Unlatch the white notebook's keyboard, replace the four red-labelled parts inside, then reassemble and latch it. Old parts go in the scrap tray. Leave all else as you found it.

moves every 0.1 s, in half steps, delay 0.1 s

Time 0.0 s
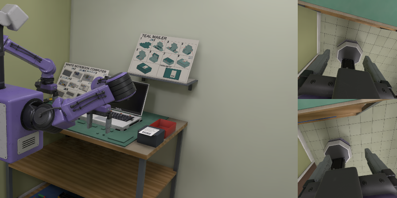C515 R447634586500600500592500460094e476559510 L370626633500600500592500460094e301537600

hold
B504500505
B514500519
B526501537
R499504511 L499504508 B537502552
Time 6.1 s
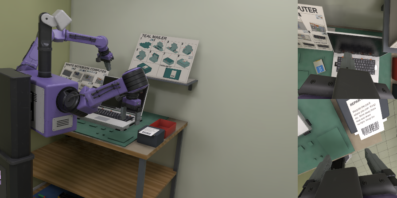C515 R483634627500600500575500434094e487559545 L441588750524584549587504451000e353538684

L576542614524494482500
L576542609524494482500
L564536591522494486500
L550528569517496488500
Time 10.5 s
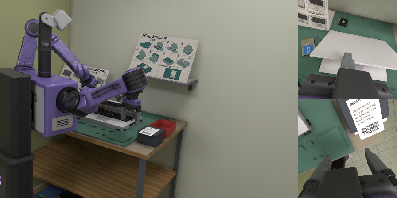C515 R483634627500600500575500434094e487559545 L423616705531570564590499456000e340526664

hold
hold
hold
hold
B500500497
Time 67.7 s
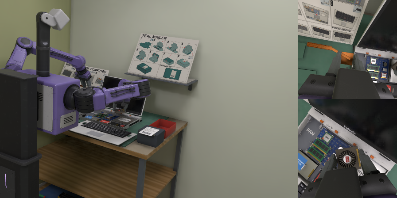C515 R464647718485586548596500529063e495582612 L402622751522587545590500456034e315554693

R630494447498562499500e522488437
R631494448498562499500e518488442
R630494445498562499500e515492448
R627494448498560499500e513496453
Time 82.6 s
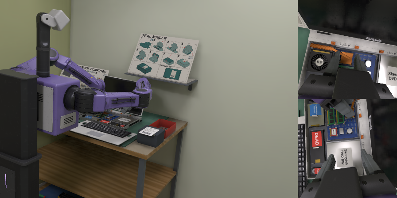C515 R472645707455588516528497596073e495596615 L438652732523586545590499456041e353564691

R493510438503428488460e502508495 L500484500
R493510438504426486487 L500496500
R495512438504426486500
R495512438504426486500
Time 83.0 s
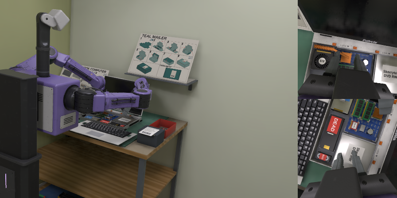C515 R471646698458591501489494599027e496597613 L438649732523586545590499456041e353563691

R495510438501426487500
R497510439501426487500e506504487
R497510439501426487500e507508485
R499510440504426486500 Le496504505
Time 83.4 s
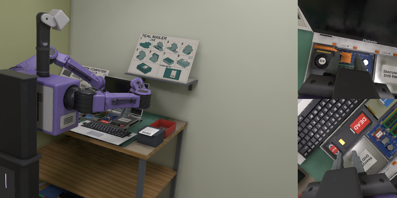C515 R470648687469594486446495584027e497597611 L438649732523586545590499456041e352563691

R500510443504428486500
R499508453502440490500
R498506466501456492500
R499504482500476496500
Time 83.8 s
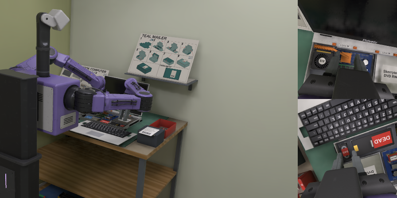C515 R470650677484596478415498553027e499598608 L438649732523586545590499456041e352564691

R500502491
hold
hold
hold
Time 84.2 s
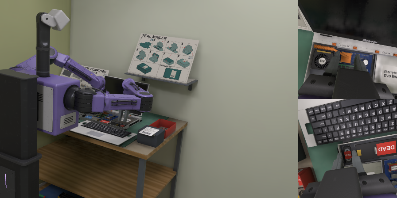C515 R470651674489597477410500544027e499598607 L438649732523586545590499456041e352564691

R499510502
R499522502502498501500
R499534502
R500538500
R500532500
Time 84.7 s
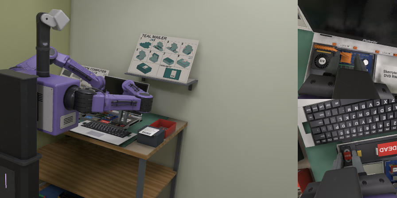C515 R470654675489597477410500543027e499600607 L438649732523586545590499456041e352564691

R500524500
R500514500
hold
hold
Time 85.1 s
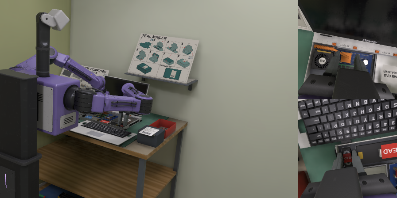C515 R470659675489597477410500543027e499602607 L438649732523586545590499456041e352564691

R500500500500500500473
hold
hold
hold
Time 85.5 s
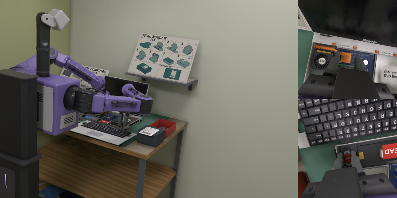C515 R470659675489597477410500543023e499602606 L438649732523586545590499456041e352564691

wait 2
R500476500
R500454500500504500500e502482501
R507442503502520496500e503476493
R516448503502540495500
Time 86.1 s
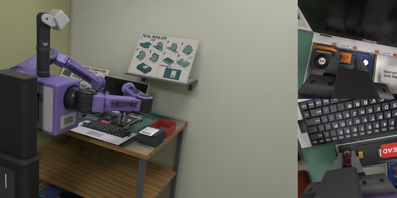C515 R470655675489597477410500545023e499600606 L438649732523586545590499456041e352564691

R526464505502560490500
R532484506504574486500
R536494508504580486500e512490475
R536496508505582485500
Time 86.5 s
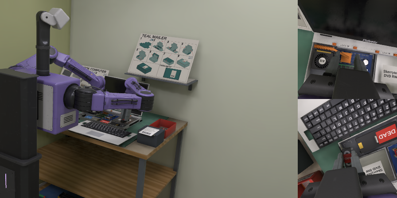C515 R475649676487598484433504574023e501595602 L438649732523586545590499456041e352563691

R537496506505582485500
R537494506507582485500
R539496507507582485500
R539498507506582487500e505490478
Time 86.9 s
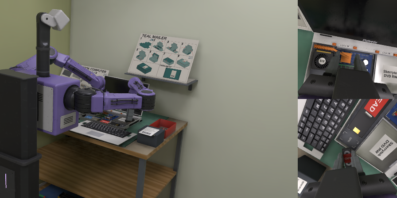C515 R481648677490599492472505596023e502594599 L438649732523586545590499456041e352564691

R539496507504582486500e503494488
R537496506504582486500
R537494506505582489500
R537496506510582493500
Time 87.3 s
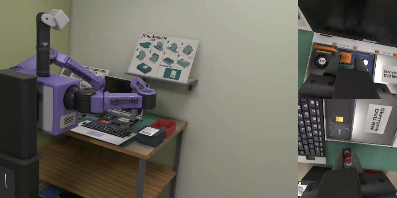C515 R488648678496600498523503597023e503592596 L438649732523586545590499456041e352564691

R537496506512582499500
R536496508514582504500e505502474
R536494508514582504500
R536494508515582507500
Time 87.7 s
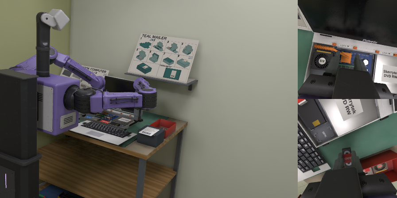C515 R494647679499600506568496573023e503590592 L438649732523586545590499456041e352564691

R537494506515582505500
R537494506515582505500
R537494506514582504500
R536492508515582507500e502500486
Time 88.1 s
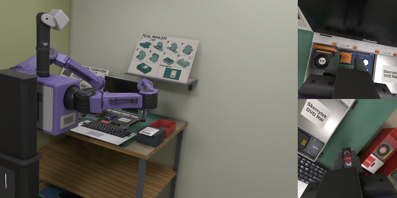C515 R501646680501599515595494530023e504590588 L438649732523586545590499456041e352564691

R537494506515582507500e502504486
R537494506515580505500
R531496503512568503500
R525496503509552504500
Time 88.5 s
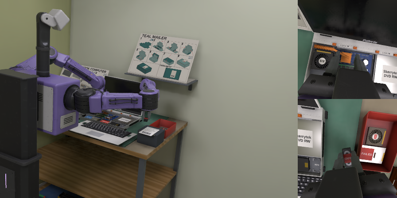C515 R508645682508597523597498474023e504589585 L438649732523586545590499456041e352564691

R514498502505530502500
R506498501502514501500
hold
hold
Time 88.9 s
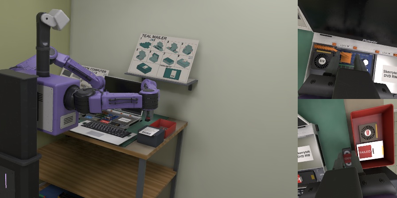C515 R511645682511597524590501457023e504589585 L438649732523586545590499456041e352564691

hold
R517500501
R540500503
R574500505
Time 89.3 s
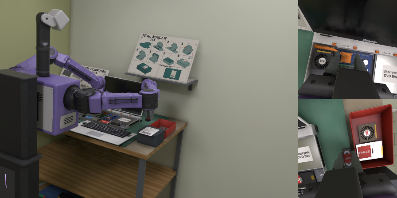C515 R514644682511597523590500457023e504589585 L438649732523586545590499456041e352564691

R600500508
R615500508e497508530
R617504509501502498500e496512538
R593520507e496518533
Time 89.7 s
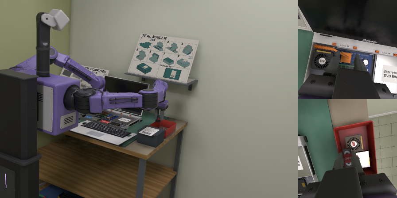C515 R530645683510597523590501457023e504589588 L438649732523586545590499456041e352564691

R564540505
R532556502
R513562500
R504552500
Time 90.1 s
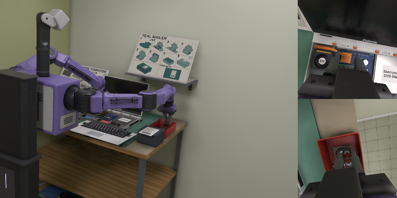C515 R541652684511597523590500456023e503592594 L438649732523586545590499456041e352564691

R500536500500500500511
R500520500
R498510499
hold
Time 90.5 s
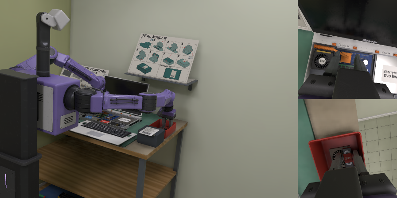C515 R541658684511597523590500456034e503595594 L438649732523586545590499456041e352564691

hold
hold
R500478500 L487490514
R497454501 L472480529
R479432503501496498500 L449464554
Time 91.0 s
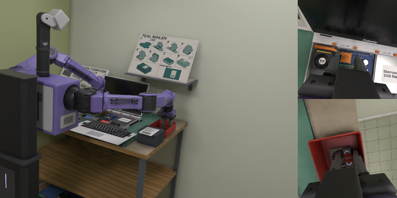C515 R541658684511597523590500456034e503594594 L438649733523586545590499456041e352564691

R452428504498492499500 L433454570e431490521
R416448506498488499500e504486477 L423446582e421494523
R388476508500484500500 L423446582e425498521
R372498510500482500500 L435456569
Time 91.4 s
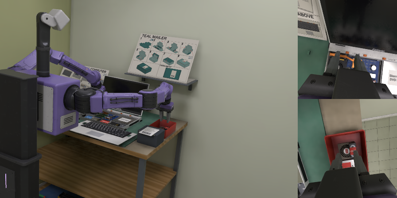C515 R534647685511597523591500459034e503590592 L427642744523586545590499456041e341562695

R368506510499482502500 L453466551
R366506509499482502500 L472480529
R366506509499480502500
R366506509499480502500e497498516
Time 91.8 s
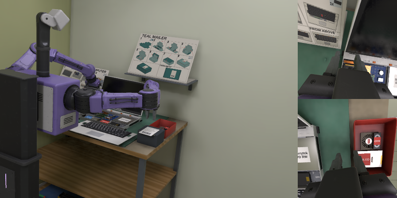C515 R511646687508597525595499469034e504589589 L418635754523586545590499456041e332561696

R366508509499480502500e496500524
R364506508499480502500e494498528
R364506508500482500500e492496538
R366504509500482500500
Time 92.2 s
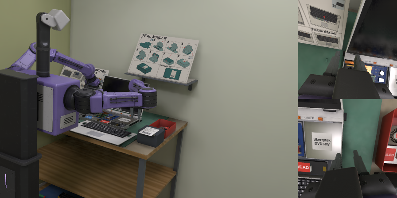C515 R484648689505597525598500483034e503589595 L417635755523586545590499456041e332562696

R366504509499482502500
R366506509499480502500
R366506509499480502500e475492564
R368504510500480500500e472496566
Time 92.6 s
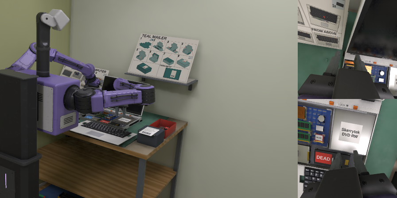C515 R463648690502597525600500492034e500587602 L417635755523586545590499456041e332561696

R368504510502480501500e466496570
R369504508502480501500e457492575
R367504507499482502500e453492575
R367504507499482502500e445494576
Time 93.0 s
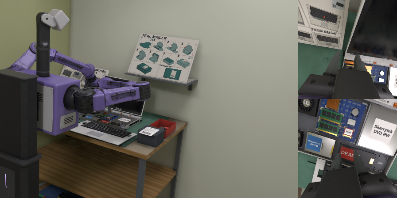C515 R440649692499597526600499505034e494585615 L417635755523586545590499456041e332561696

R366504509499482502500e439494576
R366504509502480501500e430498576
R366504509502480501500e426498572
R367504507502480501500e421502567 L500500500
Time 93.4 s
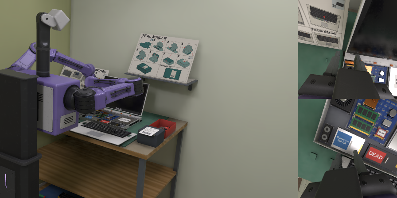C515 R416650694496597525599500516034e483584629 L417635755523586545590499456041e332561696

R369504508500482500500e414504564
R368504510500482500500e409510560
R368504510501482503500e403512555
R368504510501480503500e402510546
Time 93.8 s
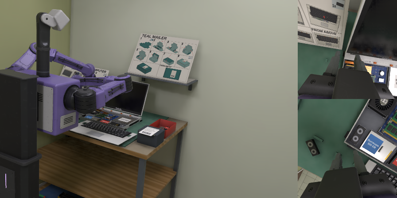C515 R392651695494597524596499527034e468585641 L417635755523586545590499456041e332561696

R373504508502482501500e401514538
R393502508502484501500
R418500507502488501500
R454500503
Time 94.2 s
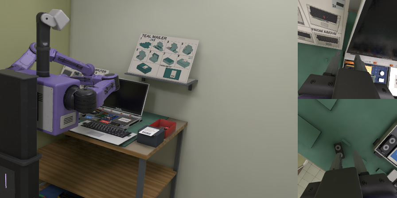C515 R370652697491597523593500538034e450587648 L417635755523586545590499456041e332561696

R481500502
R497500501
hold
hold
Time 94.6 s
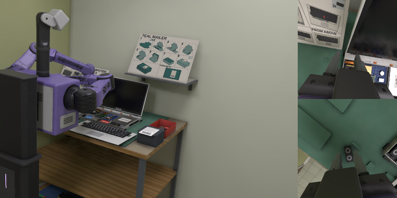C515 R364652697490597523591500540034e445587649 L417635755523586545590499456041e332561696

R501510503
R503522503
R503534503
R501536503e502522501
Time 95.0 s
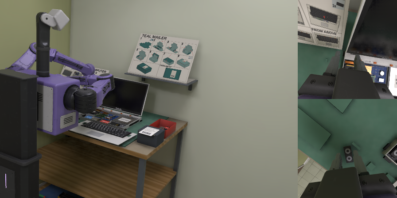C515 R364653697490597523592500540034e445588650 L417635755523586545590499456041e332561696

R500532500e502522501
R500524500
hold
hold
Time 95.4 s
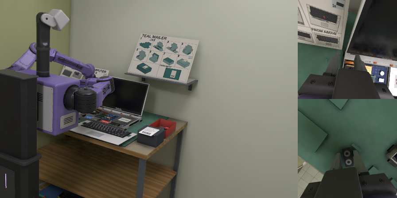C515 R364659698490597523592500540034e445591650 L417635755523586545590499456041e332561696

hold
R500500500500498500466
hold
R500502500
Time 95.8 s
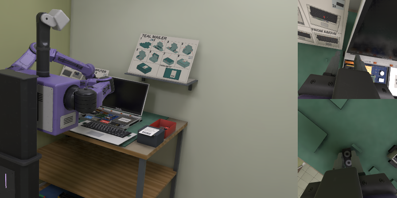C515 R364660698490597523591500541023e445592650 L417635755523586545590499456041e332561696

hold
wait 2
R500480500
R505460498500502500500
R538452493500510500500e538468489
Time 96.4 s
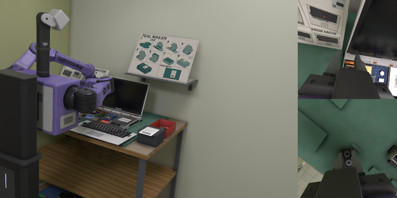C515 R364658698489597523591500541023e445591650 L417635755523586545590499456041e332561696

R575462486500518500500e568472481
R608478481500524500500e593476470
R624490478500528500500e599478462
R632498476498530499500e600482453
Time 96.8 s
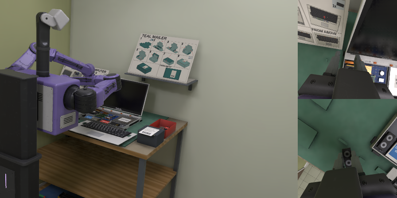C515 R377652695492596525595500531023e455586647 L417635755523586545590499456041e332561696

R632502476498532499500e597482445
R632502475498532499500e591484440
R632502475498530499500e587486434
R632502475498530499500e583492430
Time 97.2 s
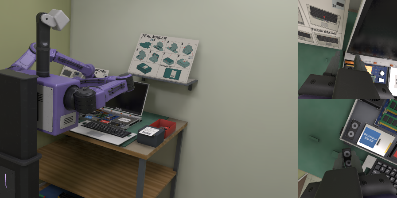C515 R400652691496596526599500513023e472583638 L417635755523586545590499456041e332562696

R632502475498530499500e579494424
R632502475498532499500e574498419
R632502475498532499500e566504418
R632502475498532499500e561506414
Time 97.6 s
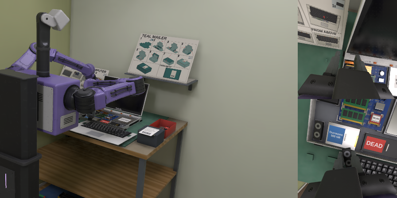C515 R424652687501597526600501494023e487582624 L417635755523586545590499456041e332561696

R632502475500530500500e554506410
R632502475501530498500e548508410
R632502475499530497500e539510414
R632502475498532499500e531510417
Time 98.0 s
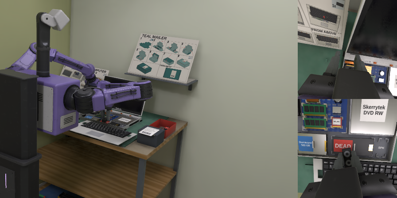C515 R447652682506596526597501476023e497583608 L417635755523586545590499456041e332561696

R628502475498530499500e525510421
R607502478500526500500e519512434
R580502484498520499500
R546500490
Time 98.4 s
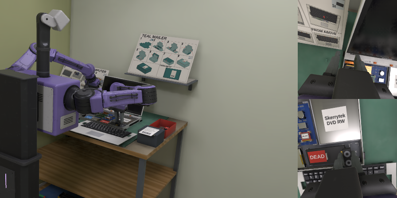C515 R470653678510597524591501458023e503586592 L418634755523586545590499456041e332561696

hold
hold
hold
R500500500
R500502500
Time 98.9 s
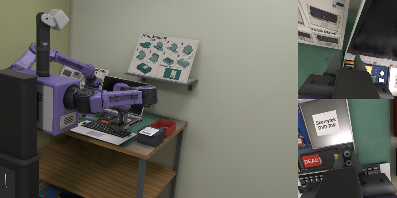C515 R472653677511597523590500457023e503586591 L417635755523586545590499456041e332561696

R499512502503500499500
R499522502
R497528501503500499500
R499526502
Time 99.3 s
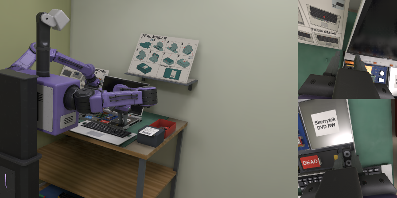C515 R472655678511596524590500457023e503586591 L417635755523586545590499456041e332561696

R500522500
R500518500500500500510
R498510499500500500505
R502508501
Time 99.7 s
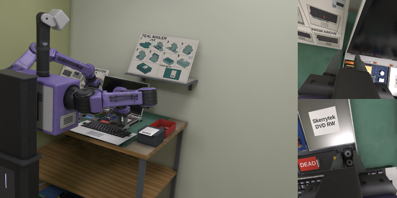C515 R471659678511596524590500457031e503587592 L417635755523586545590499456041e332561696

hold
hold
hold
hold
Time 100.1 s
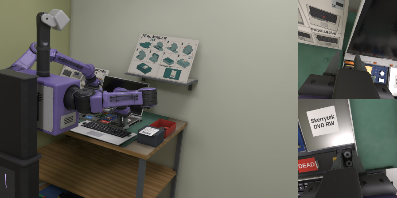C515 R472660678511596524590500456028e503588592 L418635755523586545590499456041e332561696

hold
hold
R500482500
R496466500
